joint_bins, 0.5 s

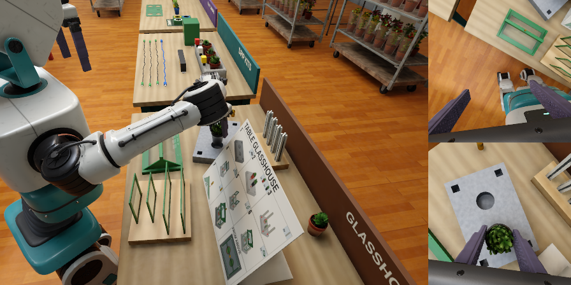R joints 110 24 -124 79 103 -59 44, 606 -161 106, 25 2 -97, 10 -100 0, 54. L joints 155 41 -101 111 -33 103 -108, 260 161 410, 0 0 -100, 0 -100 0, 128. Torso joints 390. Base. Camera -31 -697 768, 57 50 -66, 68 -73 3

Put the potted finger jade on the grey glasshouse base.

126 129 129 128 126 128 129 101 128 128 128 129 128 127 128 255 129 128 128 128
